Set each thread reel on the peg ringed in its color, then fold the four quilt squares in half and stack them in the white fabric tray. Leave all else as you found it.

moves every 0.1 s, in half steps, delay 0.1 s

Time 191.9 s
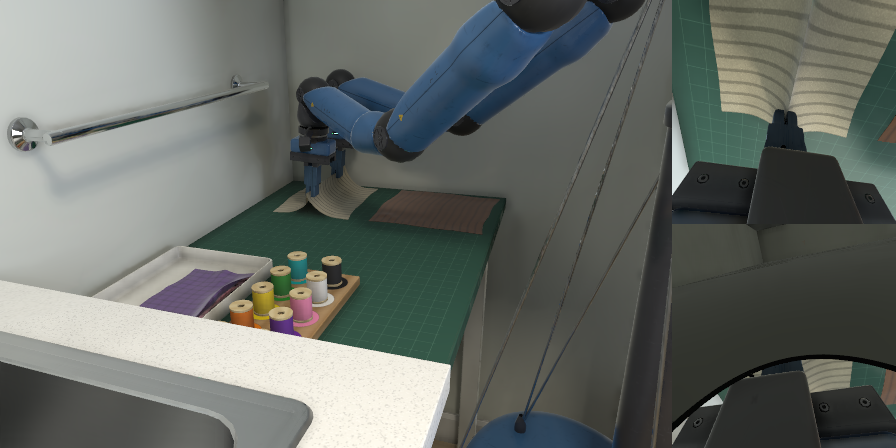C520 R499595604491600503593510466002e571552560 L484595566491600504593510465002e530550496

R497462497505500514500 L497462494505500514500
R499462496506500513500 L497462494504500513500
R497462494506502513500 L496462493504500513500
R496464493506502513500 L495462491505500514500
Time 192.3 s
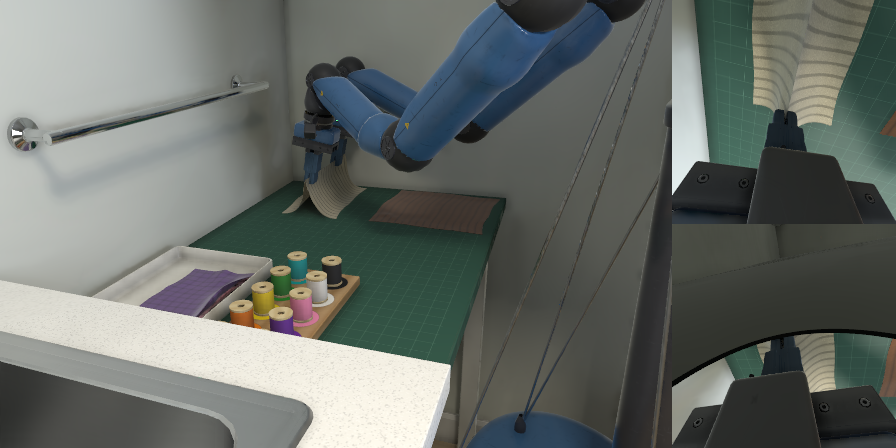C520 R498586603480598507592521466002e574556559 L484587565481598508591521465002e533554494

R498464491505500512500 L493462490504502513500
R496464490504502510500 L495464488502502511500
R495464488505502512500 L492466488505502512500
R494464487505502512500 L489464485505502512500
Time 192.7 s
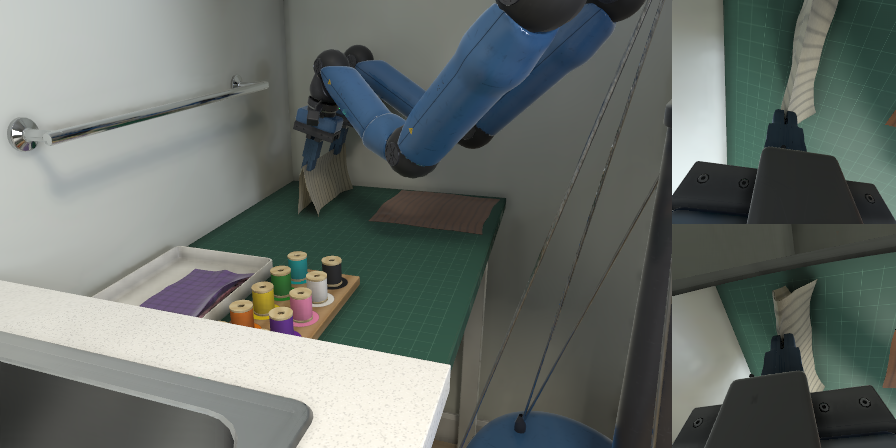C520 R497578601471595511589531466002e575558557 L482578563471595512589531465002e534556492

R494464484504502510500 L490464482504502510500
R492464483504502510500 L490466482502502511500
R493470480505502512500 L487470480504502513500
R491474475504504510500 L486474478504502510500
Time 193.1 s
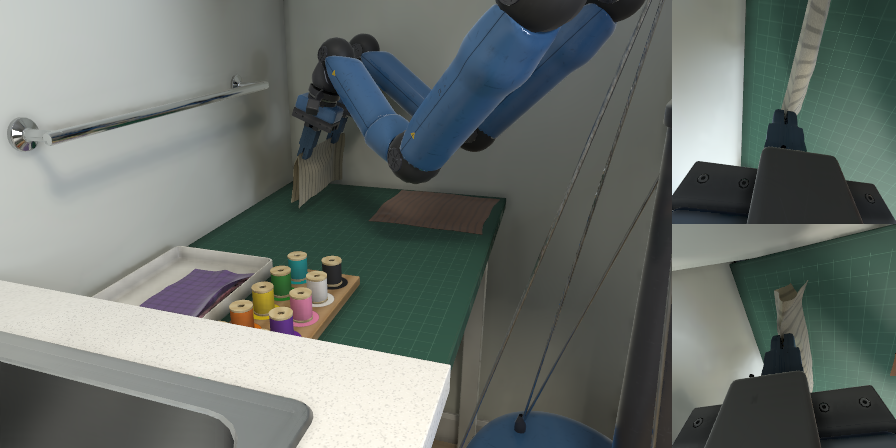C520 R496570598463592514585539466002e576559554 L480571560464592515585539465002e535558490

R492480470504506507500 L483480472503504506500
R492486467503506503500 L483486469501506504500
R490492466501506501500 L485492468500506503500
R490496466501506501500 L483496467500506503500
